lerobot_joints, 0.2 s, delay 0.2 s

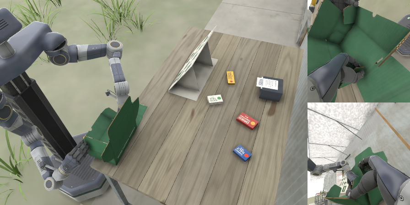R joints 82 -7 -52 77 114 -100 -62, 375 -106 914, 5 100 3, 57 -5 82, 81, tips 24 -6 122, 21 89 125, 4 92 125, -13 89 121, -27 91 109. L joints 43 75 -94 88 84 -64 -48, 490 132 847, 16 26 -95, -3 97 26, 17, tips 23 -46 122, 21 -59 125, 1 -97 124, -13 -107 122, -28 -103 103. Torso joints 550. Base. Camera 1052 -436 1922, -35 54 -76, 89 45 -9
{"right_j1.pos": 81.7, "right_j2.pos": -6.7, "right_j3.pos": -51.9, "right_j4.pos": 77.3, "right_j5.pos": 114.0, "right_j6.pos": -100.3, "right_j7.pos": -61.8, "right_grip.pos": 85, "right_thumb_x.pos": 24.4, "right_thumb_y.pos": -6.1, "right_thumb_z.pos": 121.6, "right_index_x.pos": 20.8, "right_index_y.pos": 88.6, "right_index_z.pos": 125.4, "right_middle_x.pos": 3.7, "right_middle_y.pos": 92.0, "right_middle_z.pos": 125.4, "right_ring_x.pos": -12.7, "right_ring_y.pos": 89.0, "right_ring_z.pos": 121.3, "right_little_x.pos": -27.3, "right_little_y.pos": 90.6, "right_little_z.pos": 108.7, "left_j1.pos": 42.6, "left_j2.pos": 74.5, "left_j3.pos": -94.0, "left_j4.pos": 88.3, "left_j5.pos": 84.3, "left_j6.pos": -63.7, "left_j7.pos": -48.1, "left_grip.pos": 18, "left_thumb_x.pos": 23.2, "left_thumb_y.pos": -45.6, "left_thumb_z.pos": 121.8, "left_index_x.pos": 21.0, "left_index_y.pos": -59.0, "left_index_z.pos": 124.8, "left_middle_x.pos": 0.8, "left_middle_y.pos": -97.1, "left_middle_z.pos": 124.2, "left_ring_x.pos": -13.1, "left_ring_y.pos": -106.7, "left_ring_z.pos": 121.8, "left_little_x.pos": -27.8, "left_little_y.pos": -103.1, "left_little_z.pos": 102.9, "t1.pos": 550.4, "forward.pos": 0.0, "left.pos": 0.0, "turn_left.pos": 0.0}

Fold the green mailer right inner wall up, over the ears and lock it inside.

{"right_j1.pos": 76.4, "right_j2.pos": 3.5, "right_j3.pos": -61.0, "right_j4.pos": 70.5, "right_j5.pos": 126.6, "right_j6.pos": -97.3, "right_j7.pos": -73.4, "right_grip.pos": 76, "right_thumb_x.pos": -7.2, "right_thumb_y.pos": -0.5, "right_thumb_z.pos": 117.6, "right_index_x.pos": 21.5, "right_index_y.pos": 88.5, "right_index_z.pos": 125.1, "right_middle_x.pos": 4.5, "right_middle_y.pos": 86.7, "right_middle_z.pos": 125.3, "right_ring_x.pos": -12.7, "right_ring_y.pos": 88.8, "right_ring_z.pos": 121.3, "right_little_x.pos": -27.9, "right_little_y.pos": 90.3, "right_little_z.pos": 109.2, "left_j1.pos": 41.6, "left_j2.pos": 74.4, "left_j3.pos": -94.9, "left_j4.pos": 86.9, "left_j5.pos": 84.3, "left_j6.pos": -64.6, "left_j7.pos": -48.6, "left_grip.pos": 1, "left_thumb_x.pos": 21.8, "left_thumb_y.pos": -60.7, "left_thumb_z.pos": 114.6, "left_index_x.pos": 20.6, "left_index_y.pos": -49.5, "left_index_z.pos": 121.6, "left_middle_x.pos": 4.0, "left_middle_y.pos": -106.0, "left_middle_z.pos": 124.8, "left_ring_x.pos": -12.9, "left_ring_y.pos": -105.9, "left_ring_z.pos": 121.3, "left_little_x.pos": -28.1, "left_little_y.pos": -104.3, "left_little_z.pos": 101.9, "t1.pos": 549.3, "forward.pos": 0.0, "left.pos": -0.1, "turn_left.pos": 0.0}
